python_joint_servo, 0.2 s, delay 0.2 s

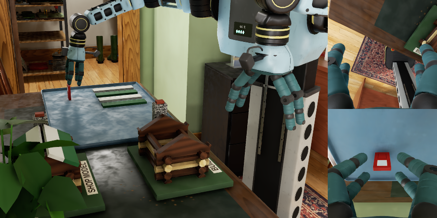R joints 75 104 -96 81 96 -60 -86, 319 -667 84, 15 -8 -99, 45 89 0, 45, tips 19 -31 131, 19 31 131, -19 30 131, -19 -30 131. L joints 100 52 -90 92 -83 97 -50, 507 262 255, 0 0 -100, 0 -100 0, 112, tips 19 66 131, 19 -66 131, -19 -66 131, -19 66 131. Torso joints 695. Base. Camera 1165 617 527, -68 -64 -35, -69 72 1
right.servo_j([1.300, 1.807, -1.683, 1.422, 1.678, -1.042, -1.506])
right.gripper.move(0.045)
right.move_thumb(0.019, -0.031, 0.131)
right.move_index(0.019, 0.031, 0.131)
right.move_middle(-0.019, 0.030, 0.131)
right.move_ring(-0.019, -0.030, 0.131)
left.servo_j([1.751, 0.912, -1.579, 1.603, -1.455, 1.701, -0.872])
left.gripper.move(0.112)
left.move_thumb(0.019, 0.066, 0.131)
left.move_index(0.019, -0.066, 0.131)
left.move_middle(-0.019, -0.066, 0.131)
left.move_ring(-0.019, 0.066, 0.131)
torso.move(0.695)
base.move(0.000, 0.000, 0.000)

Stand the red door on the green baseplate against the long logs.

right.servo_j([1.281, 1.774, -1.735, 1.381, 1.720, -0.973, -1.531])
right.move_index(0.019, 0.030, 0.131)
right.move_middle(-0.019, 0.031, 0.131)
